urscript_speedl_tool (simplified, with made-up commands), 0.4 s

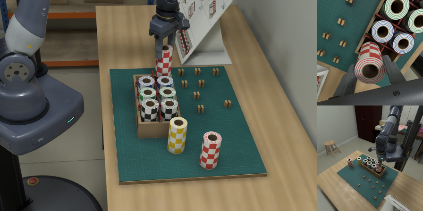R 65 813 1259, 0 100 0, -62 0 -78, 49. Base. Camera 1861, 4 63 77, 100 -6 0

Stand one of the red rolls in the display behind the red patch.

speedl(in_tool([0.000, 0.001, 0.122, 0.00, 0.00, 0.00]), a=5)
rq_move(148)
set_base([0.000, 0.000, 0.000])
